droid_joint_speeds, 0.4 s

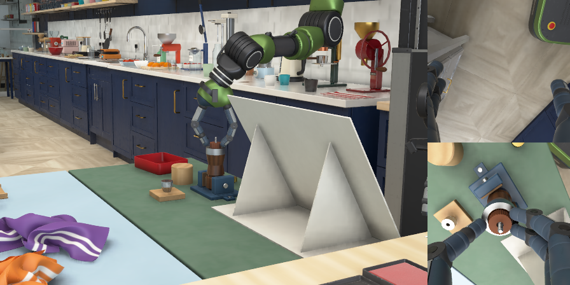R joints 5 14 73 -33 -62 -123, 589 -315 938, 0 0 -100, -61 80 0, 28, tips 0 -24 145, 12 22 146, -12 21 146. L joints 0 19 50 0 -109 0, 477 221 849, 0 0 -100, -100 0 0, 126, tips 0 75 145, 12 -74 147, -12 -74 147. Torso joints 830. Base. Camera 1747 592 1204, -77 -61 -18, -62 79 0

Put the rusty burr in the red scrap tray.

[0.00, 0.00, 0.00, 0.00, 0.00, 0.00, 0.93, 0.000, 0.013, -0.004, 0.000, -0.010, -0.003, 0.000, -0.012, -0.003, 0.00, 0.00, 0.00, 0.00, 0.00, 0.00, 0.00, 0.000, 0.000, 0.000, 0.000, 0.000, 0.000, 0.000, 0.000, 0.000, 0.000, 0.000, 0.000, 0.000]
